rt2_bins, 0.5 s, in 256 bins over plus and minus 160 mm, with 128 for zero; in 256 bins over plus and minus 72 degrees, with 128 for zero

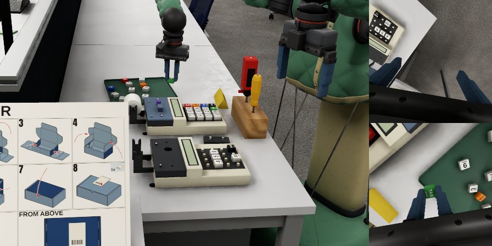R 571 -273 94, -1 0 -100, 69 -73 0, 21. L 716 466 353, 0 0 -100, 0 100 0, 110. Base. Camera 1479 1146 711, -51 -74 -43, -84 55 5

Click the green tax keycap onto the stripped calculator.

0 145 220 128 128 128 138 255 128 129 128 128 128 128 0 128 128 128
